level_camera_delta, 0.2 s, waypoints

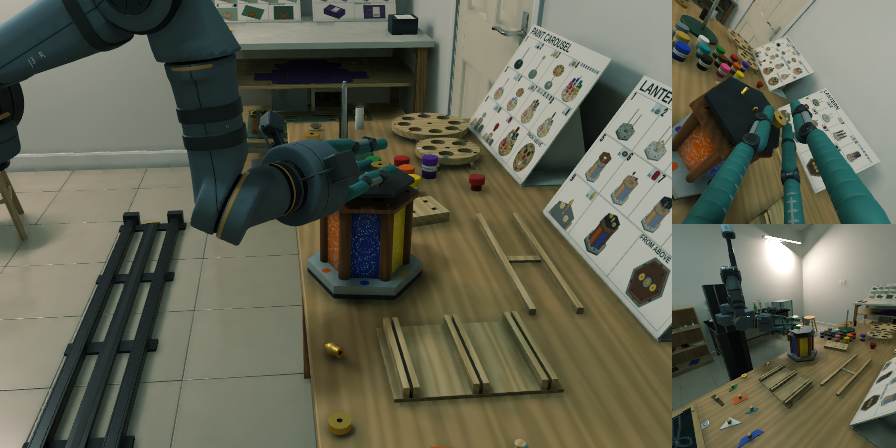R 60 332 902, 59 12 80, 8 -99 10, 30. Base. Camera 1360, 0 43 90, 100 0 0

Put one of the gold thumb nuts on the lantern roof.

R500501500500500500496 B500500500
